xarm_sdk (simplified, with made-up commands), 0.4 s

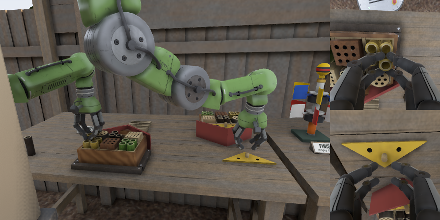R 386 -620 57, 27 -5 -96, 22 98 1, 25, tips 19 -21 147, 18 20 147, -18 20 146, -18 -20 147. L 425 -30 104, 0 1 -100, 21 98 1, 2, tips 19 10 146, 18 -8 146, -18 -8 146, -18 10 146. Base. Camera -292 -278 404, 96 -5 -29, -6 -100 -2
right.set_servo_cartesian([386.5, -620.3, 57.2, 179.7, 15.9, 167.5])
right.set_gripper_position(166)
right.move_thumb(18.7, -20.5, 146.7)
right.move_index(18.4, 20.1, 146.8)
right.move_middle(-18.4, 20.2, 146.4)
right.move_ring(-18.4, -20.4, 146.7)
left.set_servo_cartesian([425.0, -29.7, 104.1, 179.2, 0.0, 167.6])
left.set_gripper_position(14)
left.move_thumb(18.8, 10.1, 146.0)
left.move_index(18.4, -7.9, 145.8)
left.move_middle(-18.4, -7.9, 145.7)
left.move_ring(-18.4, 10.4, 146.2)
base.move(0.0, 0.0, 0.0)

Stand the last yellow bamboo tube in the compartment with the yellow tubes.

right.set_servo_cartesian([386.3, -620.2, 57.2, 179.7, 15.9, 167.4])
right.set_gripper_position(165)
right.move_thumb(18.7, -20.0, 146.7)
right.move_index(18.4, 20.2, 146.8)
right.move_middle(-18.4, 20.3, 146.3)
right.move_ring(-18.4, -20.5, 146.6)
left.set_servo_cartesian([424.8, -30.4, 103.6, 179.3, 0.2, 167.6])
left.set_gripper_position(117)
left.move_thumb(18.8, 16.1, 147.0)
left.move_index(18.4, -17.5, 146.7)
left.move_middle(-18.4, -16.9, 146.5)
left.move_ring(-18.4, 16.6, 146.4)
base.move(0.3, 0.1, 0.0)
